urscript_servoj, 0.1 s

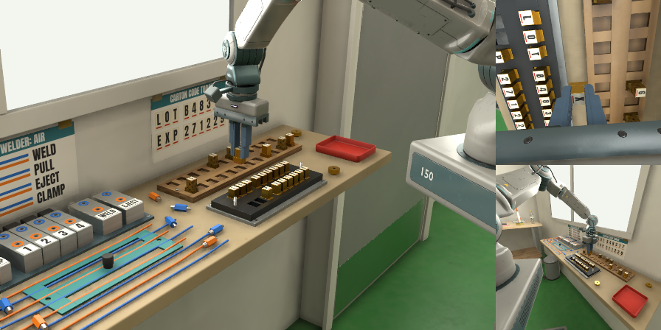R joints 17 58 -49 101 58 50 58, 389 -410 842, 0 0 -100, 48 -88 1, 15. Torso joints 546. Base. Camera 930 763 1329, -40 -84 -37, -91 42 3
servoj([0.2975, 1.0173, -0.8581, 1.7562, 1.0052, 0.8670, 1.0080])
rq_move(220)
set_torso([0.546])
set_base([0.000, 0.000, 0.0000])

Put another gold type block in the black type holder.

servoj([0.1791, 0.9546, -0.8505, 1.9064, 1.0327, 0.7969, 1.0174])
rq_move(255)
set_base([0.000, 0.000, 0.0002])
